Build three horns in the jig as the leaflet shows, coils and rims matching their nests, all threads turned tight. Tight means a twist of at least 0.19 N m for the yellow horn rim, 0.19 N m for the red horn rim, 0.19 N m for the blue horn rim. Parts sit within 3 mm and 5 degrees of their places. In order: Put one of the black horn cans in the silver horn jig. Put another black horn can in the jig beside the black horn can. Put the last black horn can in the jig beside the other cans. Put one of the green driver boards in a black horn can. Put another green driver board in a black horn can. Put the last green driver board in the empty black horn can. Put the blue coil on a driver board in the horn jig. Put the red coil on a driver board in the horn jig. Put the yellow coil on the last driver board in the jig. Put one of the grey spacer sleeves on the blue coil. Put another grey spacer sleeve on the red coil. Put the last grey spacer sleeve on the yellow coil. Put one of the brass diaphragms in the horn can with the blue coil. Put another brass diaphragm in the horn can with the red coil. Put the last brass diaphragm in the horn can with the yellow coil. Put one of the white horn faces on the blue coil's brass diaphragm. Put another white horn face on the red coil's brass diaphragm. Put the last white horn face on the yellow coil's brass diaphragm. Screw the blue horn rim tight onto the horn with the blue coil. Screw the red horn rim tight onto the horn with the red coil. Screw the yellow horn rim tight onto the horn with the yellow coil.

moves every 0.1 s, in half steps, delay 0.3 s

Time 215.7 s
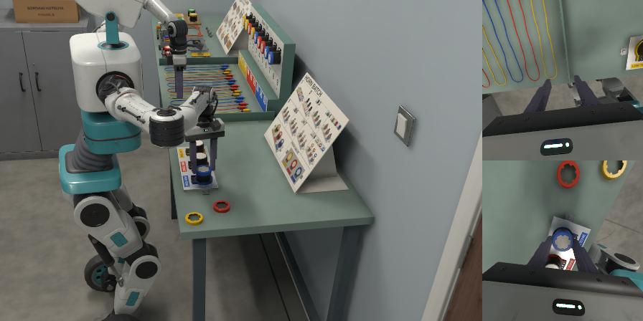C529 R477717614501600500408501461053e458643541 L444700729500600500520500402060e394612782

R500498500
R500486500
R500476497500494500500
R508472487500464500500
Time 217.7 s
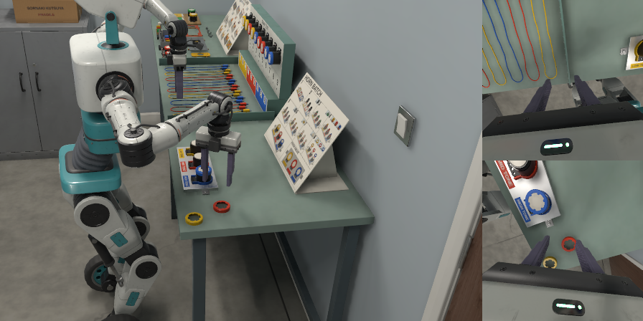C529 R490712587500600501598501482067e440651531 L444700729500600500520500402060e394612782

R510526477500436500500
R506528485500456500500
R504528492500476500500
R502520496499490498500
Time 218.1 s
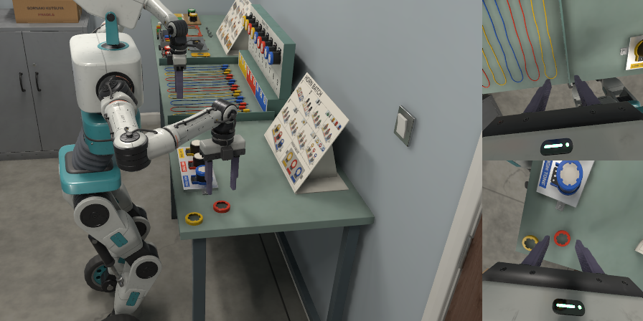C529 R493715580500600501590500544067e437654530 L444700729500600500520500402060e394613782

R502512499499496498500
hold
hold
hold
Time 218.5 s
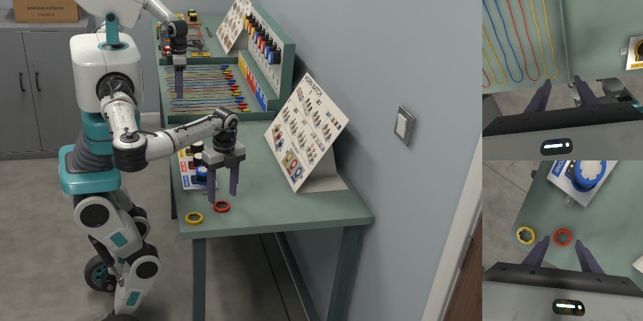C529 R494720578500600500581500559067e437654530 L444700729500600500520500402060e394613782

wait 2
R498514501
R497526500
R497532500
R500530500
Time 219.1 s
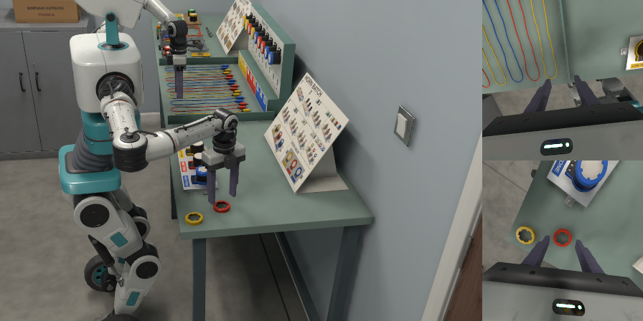C529 R494721578500600500581500559067e437654530 L444700729500600500520500402060e394613782

R501522502
R500514500500500500460
R499506498500500500460
R500502500500500500460
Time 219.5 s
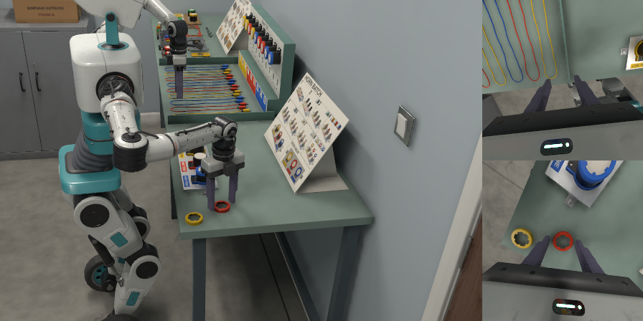C529 R493727579500600500581500559067e437654530 L444700729500600500520500402060e394613782

hold
hold
R500500500500500500490
R500496500502500499490
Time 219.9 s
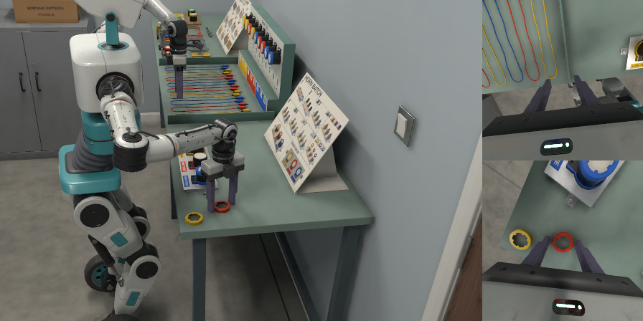C529 R493729579500600500581500559057e437654530 L444700729500600500520500402060e394613782

R500486500502500499490
R500472500
R498450507498494501500
R495432516498482501500
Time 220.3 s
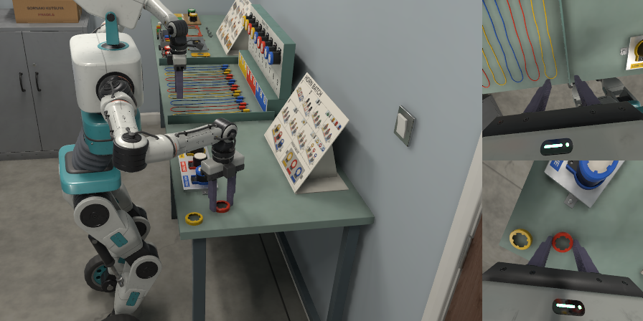C529 R493728579500600501581500559053e436654530 L444700729500600500520500402060e394613782

R484438542500454500500
R474454568500426500500
R469476584500408500500
R467492593500400503500e559464528
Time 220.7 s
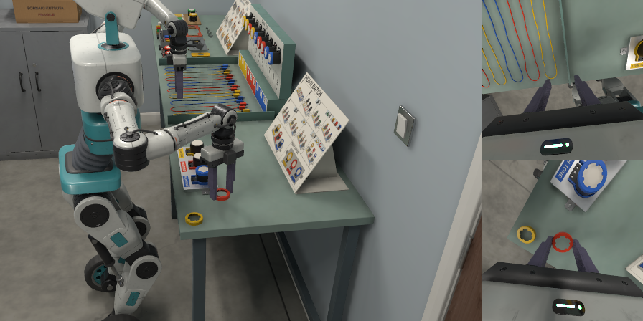C529 R493716581500600500574500567053e437654530 L444700729500600500520500402060e394613782

R466500594501398502500e564456534 Le502494499
R466502594501398502500
R466500594503398500500
R466500594501398502500
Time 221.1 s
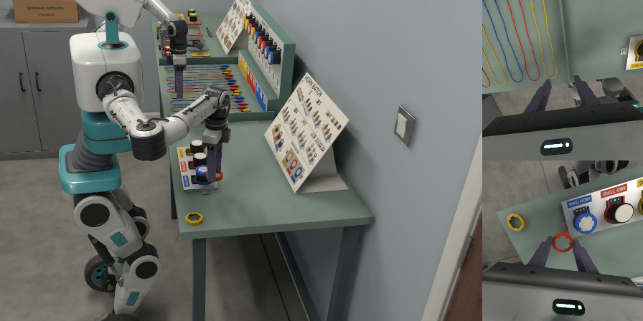C529 R486712600500600499513501599053e447648534 L444699729500600500520500402060e394612782

R468500587503404500500e565464566
R471500580503412500500e557468565
R476500568503426500500e546472561
R481502555501442502500
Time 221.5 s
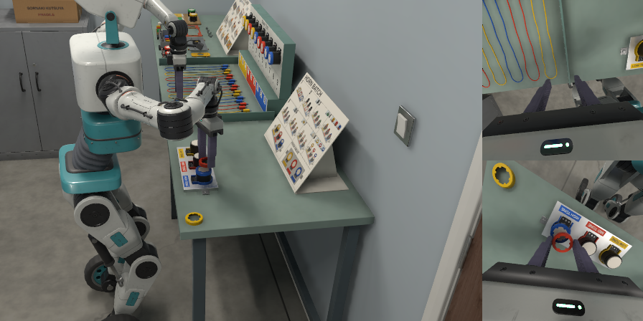C529 R478712620500600499440501580053e463639545 L444700729500600500520500402060e394612782

R486506541501458502500
R489508528501470502500
R495506516502482499500
R499506508502492499500
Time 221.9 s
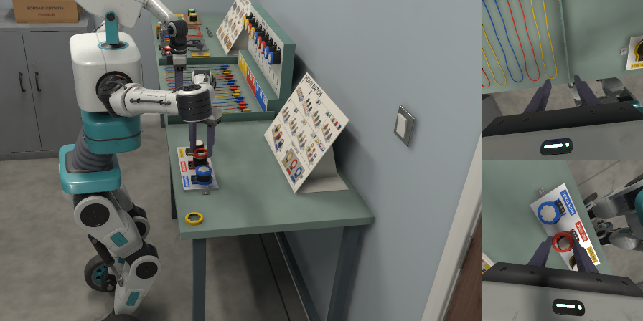C529 R473712634500600499408500540053e474633559 L444700729500600500520500402060e394612782

hold
hold
hold
hold
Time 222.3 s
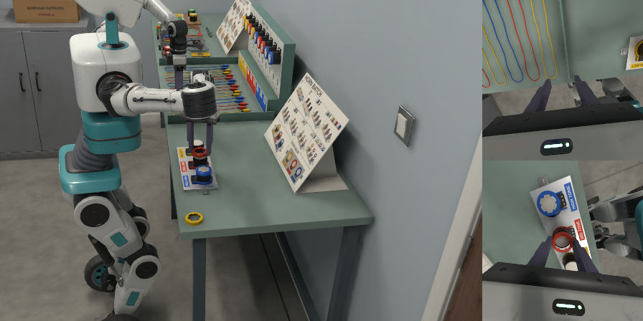C529 R472714637500600500404500528053e477633563 L444700729500600500520500402060e394612782

hold
R500502497
R500506497
R500508497
R502508499
R500510500
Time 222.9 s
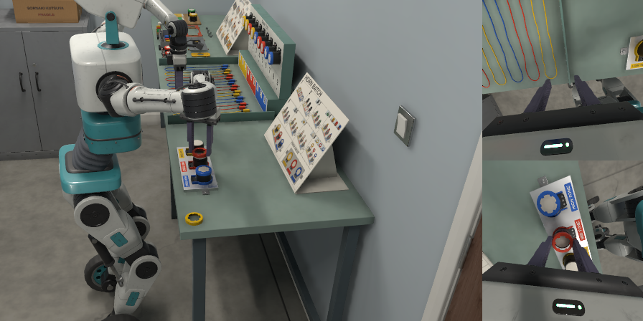C529 R472714637500600500404500529053e477633563 L444700729500600500520500402060e394612782

R500510500
R500508500
hold
R500500500
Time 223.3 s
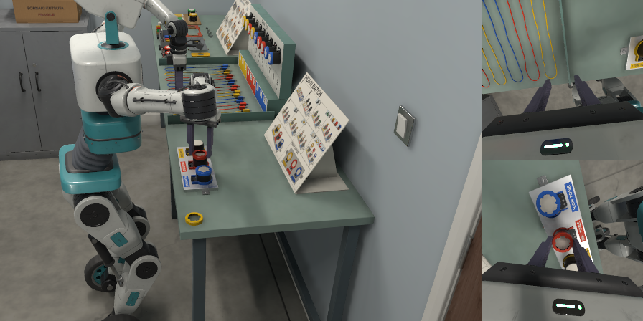C529 R472716636500600500404500529053e477634563 L444700729500600500520500402060e394612782

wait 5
R500502500500544500500
R500502500500588500500
R500502500500606500500e499496498
R500502500500608500500
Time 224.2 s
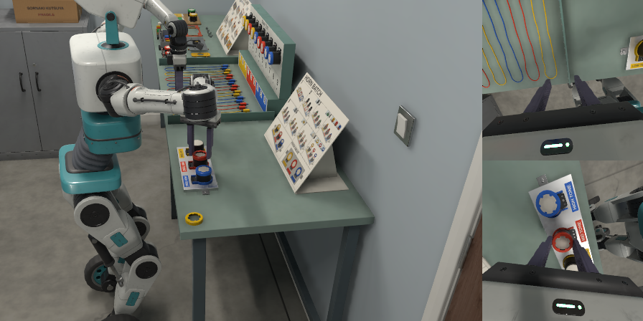C529 R472717637500600500404500529053e477634563 L444700729500600500520500402060e394612782

R500502500500606500500
R500502500500606500500e500494503
R500502500500608500500
R502502499500608500500
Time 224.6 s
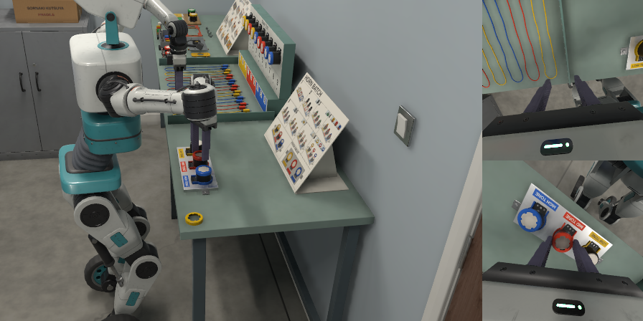C529 R472717637500600500447500585053e477634563 L444700729500600500520500402060e394612782

R502502499500606500500e498494501
R502502499500606500500
R500502497500606500500
R500502497499606498500e500492503
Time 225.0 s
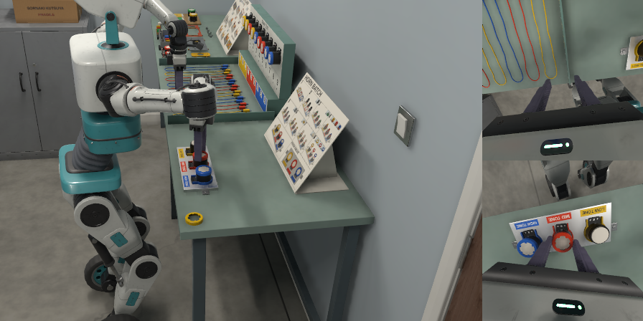C529 R472717637499600500524500597053e477633563 L444700729500600500520500402060e394612782

R500502497497606500500
R500502497498608501500
R500502497498608501500e500492503
R500502497498606501500
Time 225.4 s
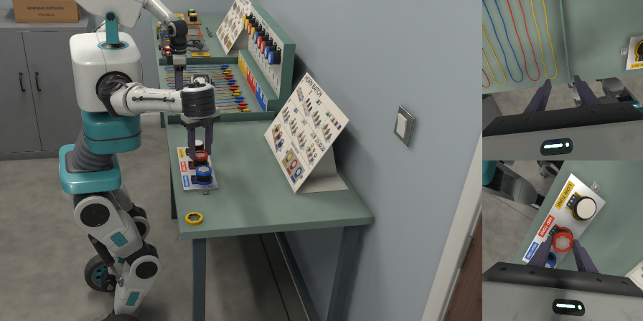C529 R472717637500600501586499551053e476632563 L444700729500600500520500402060e394612782

R499502498497606500500
R499502498497606500500e501488504
R499502498500606500500
R499502498500608500500
